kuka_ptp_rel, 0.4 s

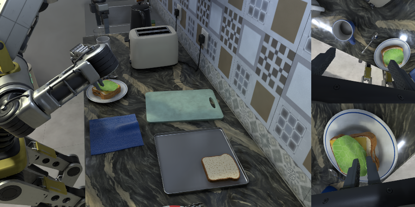R joints 115 5 -106 108 -90 65 -12, 375 77 65, 31 14 -94, -85 -41 -34, 15. L joints 135 37 -119 71 -58 102 -152, 487 272 263, 0 0 -100, 0 -100 0, 110. Torso joints 336. Base. Camera 143 -919 718, 37 70 -61, 88 -48 -1

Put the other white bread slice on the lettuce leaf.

R: PTP_REL {A1 3.79, A2 3.74, A3 3.72, A4 1.66, A5 5.34, A6 4.20, A7 0.46}
R: GRIP(26.8)
L: PTP_REL {A1 -0.04, A2 -0.09, A3 0.00, A4 -0.08, A5 0.01, A6 0.01, A7 0.01}
